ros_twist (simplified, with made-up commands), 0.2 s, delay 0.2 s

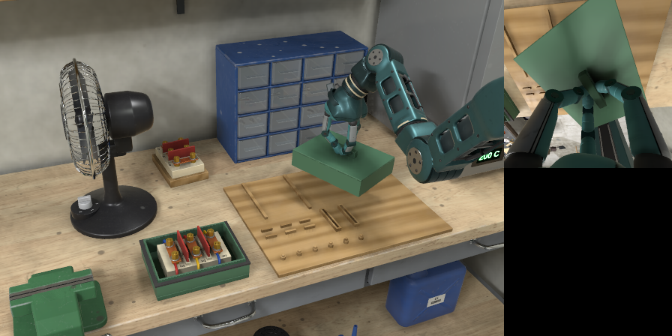R 497 -263 160, 0 -2 -100, -93 -37 1, 6, tips 0 -6 151, 19 11 152, -6 3 150. Base. Camera 12 836 833, 48 -70 -53, -82 -57 2

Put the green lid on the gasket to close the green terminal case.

twist: {linear: {x: 0.057, y: 0.180, z: 0.002}, angular: {x: 0.00, y: 0.00, z: 0.50}}
gripper: {position: 0.022}
thumb: {thumb_x: 0.000, thumb_y: 0.000, thumb_z: 0.000}
index: {index_x: 0.000, index_y: 0.000, index_z: 0.000}
middle: {middle_x: 0.000, middle_y: 0.000, middle_z: 0.000}
cmd_vel: {linear: {x: 0.000, y: 0.000}, angular: {z: 0.00}}
